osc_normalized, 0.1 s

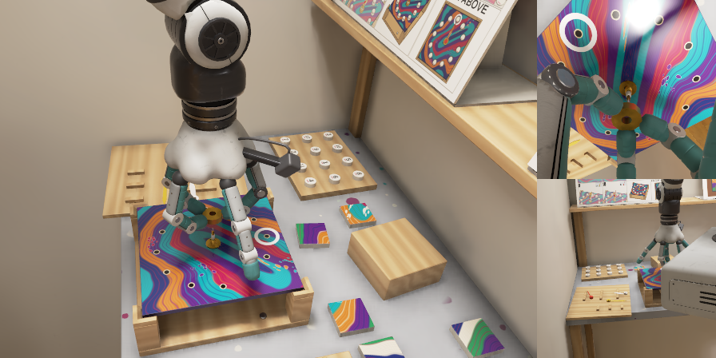R 351 -292 110, 0 0 -100, -53 85 0, 23, tips 0 -19 132, 104 -33 136, 12 16 133, -11 15 133, -105 -34 136. Base. Camera -54 -497 510, 77 25 -59, 35 -94 5

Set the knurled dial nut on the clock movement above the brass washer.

[-0.001, 0.004, -0.010, 0.000, 0.000, 0.000, 0.75, 0.000, 0.000, 0.000, 0.000, 0.000, 0.000, 0.000, 0.000, 0.000, 0.000, 0.000, 0.000, 0.000, 0.000, 0.000, 0.000, 0.000, 0.000]
